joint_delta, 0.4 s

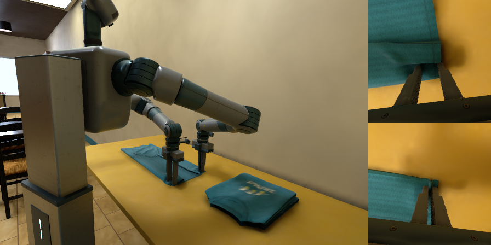R joints 61 47 -88 105 -114 77 80, 535 -267 817, 0 0 -100, -34 -94 0, 7. L joints 70 -15 -112 97 -112 77 98, 323 -201 817, 0 0 -100, -35 -94 0, 36. Torso joints 800. Base. Camera -466 -711 1293, 85 49 -18, 50 -87 3

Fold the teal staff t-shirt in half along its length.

R498500499497499496498498 L497489501486503501497506 B500500500
